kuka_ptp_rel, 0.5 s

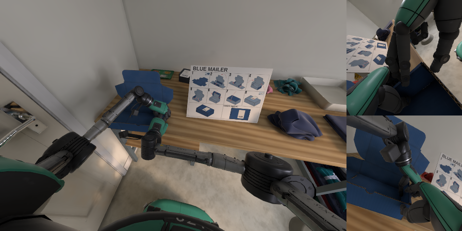R joints 54 -1 -90 89 -10 -82 102, 442 190 845, 35 23 -91, 94 -8 34, 44, tips 16 50 120, 21 106 124, 7 112 123, -13 106 122, -21 38 54. L joints 41 31 -31 71 79 -76 -78, 543 177 808, 12 -6 -99, -5 100 -6, 6, tips 13 -34 124, 21 -54 125, 4 -55 125, -13 -60 121, -28 -61 109. Torso joints 277. Base. Head 12 42. Camera 118 17 1330, 66 15 -74, 21 -98 -2

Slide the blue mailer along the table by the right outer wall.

R: PTP_REL {A1 2.32, A2 4.63, A3 1.85, A4 10.34, A5 2.73, A6 -5.50, A7 -2.38}
R: GRIP(46.9)
R: SET_thumb({thumb_x 0.5, thumb_y -6.1, thumb_z 1.8})
L: PTP_REL {A1 -0.22, A2 0.20, A3 0.03, A4 0.67, A5 -0.07, A6 0.04, A7 0.37}
L: GRIP(0.0)
